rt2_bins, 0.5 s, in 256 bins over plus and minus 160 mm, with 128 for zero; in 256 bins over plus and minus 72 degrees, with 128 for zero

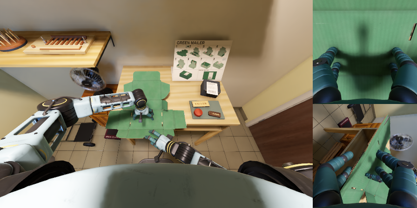R 271 27 914, 46 66 -59, 34 49 81, 44, tips 19 -31 131, 19 30 131, -19 30 131, -19 -36 131. L 424 88 875, 0 0 -100, 0 100 0, 109, tips 19 62 131, 19 -63 131, -19 -63 131, -19 63 131. Base. Head 0 58. Camera 117 0 1522, 53 0 -85, 0 -100 0

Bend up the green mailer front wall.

0 178 126 141 125 130 150 153 128 128 128 128 128 128 128 128 128 128 131 127 129 128 128 128 128 128 40 128 129 127 128 128 128 128 128 128 128 128 128 128 128 128 128 128
